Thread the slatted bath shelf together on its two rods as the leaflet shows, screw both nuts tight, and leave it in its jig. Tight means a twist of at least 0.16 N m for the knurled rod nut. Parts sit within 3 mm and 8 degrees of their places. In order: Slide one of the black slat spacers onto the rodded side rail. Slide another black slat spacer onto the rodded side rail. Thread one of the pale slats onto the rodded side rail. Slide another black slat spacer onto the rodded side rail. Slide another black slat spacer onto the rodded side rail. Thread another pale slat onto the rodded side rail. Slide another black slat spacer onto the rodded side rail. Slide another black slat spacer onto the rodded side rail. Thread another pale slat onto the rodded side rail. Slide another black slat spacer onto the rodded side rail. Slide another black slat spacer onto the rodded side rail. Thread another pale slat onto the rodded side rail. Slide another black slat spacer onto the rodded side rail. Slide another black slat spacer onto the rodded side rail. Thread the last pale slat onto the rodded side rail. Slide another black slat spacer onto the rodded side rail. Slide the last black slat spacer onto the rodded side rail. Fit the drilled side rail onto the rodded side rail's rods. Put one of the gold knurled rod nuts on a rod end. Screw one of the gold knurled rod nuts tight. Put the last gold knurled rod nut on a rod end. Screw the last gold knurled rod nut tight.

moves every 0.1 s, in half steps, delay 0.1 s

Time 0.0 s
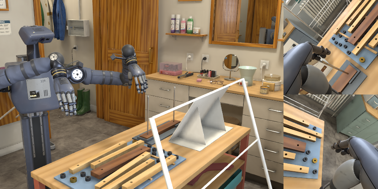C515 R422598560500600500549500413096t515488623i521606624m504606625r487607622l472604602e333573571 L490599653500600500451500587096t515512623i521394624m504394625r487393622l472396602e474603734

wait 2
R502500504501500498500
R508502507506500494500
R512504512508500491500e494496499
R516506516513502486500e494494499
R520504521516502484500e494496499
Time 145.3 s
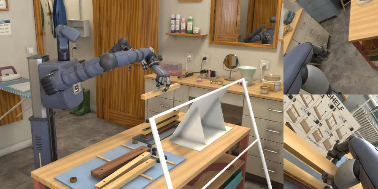C515 R529603667492599490578500438022t515528624i524565625m505565625r490543556l478542551e457558629 L493599795500600500401500515096t515512623i521394624m504394625r487393622l472396602e419604833

R499500502
R499502502
hold
R498502499
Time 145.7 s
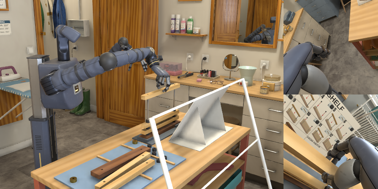C515 R529604668492599490578500438022t515528624i524565625m505565625r490543556l478542551e457558629 L493599795500600500401500515096t515512623i521394624m504394625r487393622l472396602e419604833

hold
hold
hold
R500506500499498502500
R499514502
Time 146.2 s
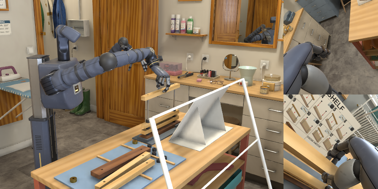C515 R529604667492599490578500438022t515528624i524565625m505565625r490543556l478542551e457559629 L493599795500600500401500515096t515512623i521394624m504394625r487393622l472396602e419604833

R499524502
R498528499
R498532499
R500542500
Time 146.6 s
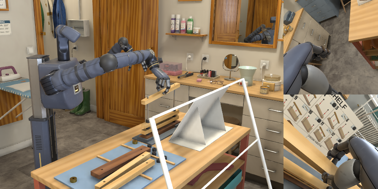C515 R528607668492599490579500438022t515528624i524565625m505565625r490543556l478542551e458560628 L493599795500600500401500515096t515512623i521394624m504394625r487393622l472396602e419604833

R500544500
R500536500
R501520498499500502500t502526491i498487496m500486495
Rt499512496i498489497m500495500
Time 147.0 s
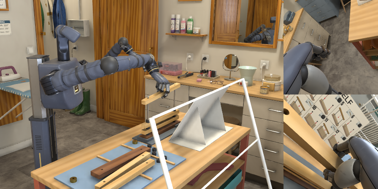C515 R529614667491599489579501438001t516540620i523558623m505556621r490543556l478542551e459563628 L493600795500600500401500515096t515512623i521394624m504394625r487393622l472396602e419604833

R497498501t499512496i498488497
Rt499513495i498488496
Rt500516494i498487496m500496499
Rt500510497i499493498m500498499
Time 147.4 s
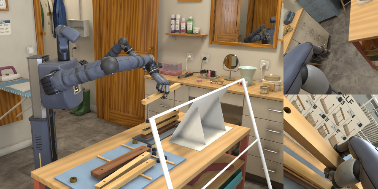C515 R528614668491599489579500438002t515539622i523558624m505554623r490543555l478542551e459563628 L493599796500600500401500515096t515512623i521394624m504394625r487393622l472396602e419603833

Rt500501500i500499500m500500499
Rt500499500i500501500m500502500
Rt500498499i500503499m500504500
Rt500498499i500504499m500504500
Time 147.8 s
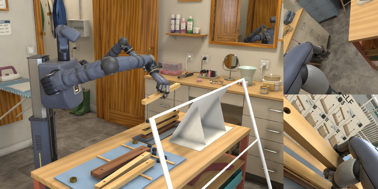C515 R528614668491599489579500438007t515536622i523560624m505556623r490543555l478542551e459563628 L493599796500600500401500515096t515512623i521394624m504394625r487393622l472396602e419603833

Ri500503500m500503500
Rt500499500i500500501
hold
Ri500499500
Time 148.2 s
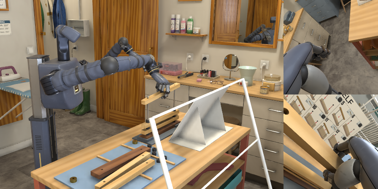C515 R528614668491599489579500438012t515533622i523561624m505559623r490543555l478542551e459563628 L493599795500600500401500515096t515512623i521394624m504394625r487393622l472396602e419604833

hold
R500498500t500502499
R500496500
R500494500
hold
Rt500502500
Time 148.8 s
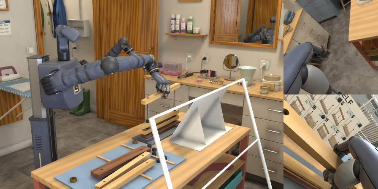C515 R529614668491599489579500438012t516534622i523561624m505560623r490543555l478542551e459563628 L493599795500600500401500515096t515512623i521394624m504394625r487393622l472396602e419604833

hold
Rt500503500
hold
R501502498
R506502501
R514500513503500499500t500502499
R522496526
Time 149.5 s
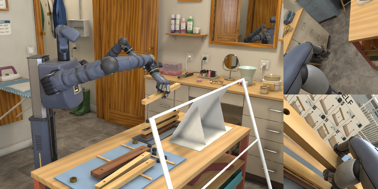C515 R529614668491599489579501438010t515535622i523561624m505559623r490543555l478542551e459564629 L493599795500600500401500515096t515512623i521394624m504394625r487393622l472396602e419604833

R532494537504500498500
R537494544505500496500
R539494548505500496500e509524561
R539494548505500496500e509532568
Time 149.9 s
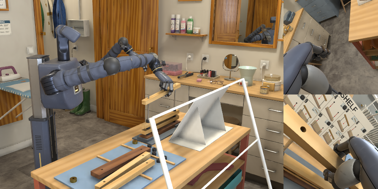C515 R536613676493599492579501438010t516535622i523561624m505559623r490543555l478542551e461567641 L493599795500600500401500515096t515512623i521394624m504394625r487393622l472396602e419603833

R538494545505500496500e505528575
R533496538503500495500e499520569
R526496531503500495500
R517498519t500501499
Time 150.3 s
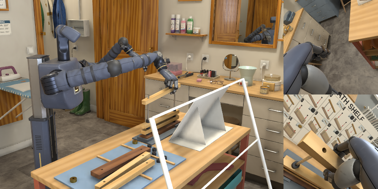C515 R544612686495600495579501438010t515535622i523561624m505559623r490543555l478542551e461572656 L493599796500600500401500515096t515512623i521394624m504394625r487393622l472396602e419604833

R508502509
R503506502
R502508501t500501500
R502510501
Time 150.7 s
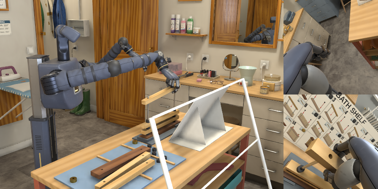C515 R545611687496600496579500438011t515534621i523561624m505559623r490543555l478542551e461572659 L493599795500600500401500515096t515512623i521394624m504394625r487393622l472396602e419604833

R503514499
R503516499
R504518498
hold
